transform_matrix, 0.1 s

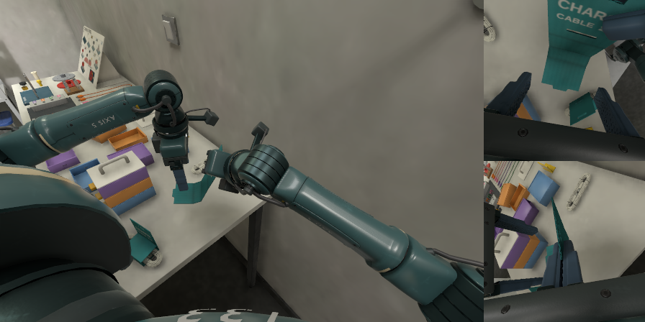R 397 291 205, 34 71 -62, 56 -68 -47, 1. L 362 371 184, 2 0 -100, -76 -65 -2, 84. Base. Head 31 41. Camera 101 43 564, 64 39 -66, 52 -85 0
right matrix: 0.757 0.556 0.344 0.397 0.180 -0.683 0.708 0.291 0.629 -0.474 -0.617 0.205; gripper: 0.001
left matrix: 0.653 -0.757 0.017 0.362 -0.757 -0.653 0.005 0.371 0.007 -0.016 -1.000 0.184; gripper: 0.084
base: 0.000 0.000 0.000
head: 0.549 0.721

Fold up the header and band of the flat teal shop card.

right matrix: 0.774 0.564 0.286 0.422 0.192 -0.641 0.743 0.283 0.603 -0.521 -0.604 0.158; gripper: 0.000
left matrix: 0.730 -0.676 0.102 0.390 -0.676 -0.736 -0.040 0.391 0.102 -0.039 -0.994 0.165
head: 0.548 0.721
